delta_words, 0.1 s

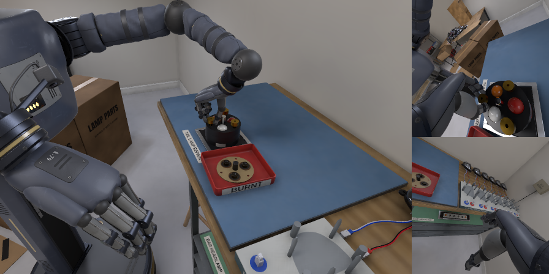R -132 289 195, 0 100 0, 98 0 -18, 96, tips 15 -12 123, 21 106 124, 4 106 125, -13 107 122, -28 104 102. L 20 393 632, 0 100 -1, 84 0 -55, 17, tips 15 -31 124, 23 -63 125, 6 -62 125, -10 -43 56, -22 -41 51. Base. Camera 497, 1 59 81, 100 -1 0

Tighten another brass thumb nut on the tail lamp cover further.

R right 0 L right 0 tipaway 0 close 15t500490498i499506499m500504499r500500500l501500500 B500500500
